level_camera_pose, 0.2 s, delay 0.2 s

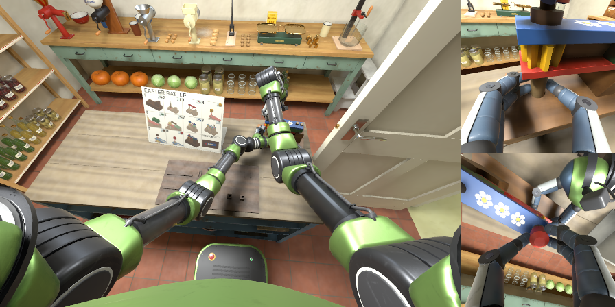R 202 635 626, -2 100 0, -91 -2 -42, 20, tips 0 -19 144, 12 18 146, -12 19 146. L 199 743 620, 45 34 83, 88 0 -48, 19, tips 0 19 145, 12 -18 146, -12 -17 145. Base. Camera 820, 0 84 54, 100 0 0
R551659406498600500409498458020t500500500i500500500m500500500 L550686405545534583588500452019t500500500i500500500m500500500 B500500500

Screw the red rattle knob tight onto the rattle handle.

R551659406500600500404500528005t500507498i500494499m500495499 L550686405544534583588501453004t500482493i500517493m500515494
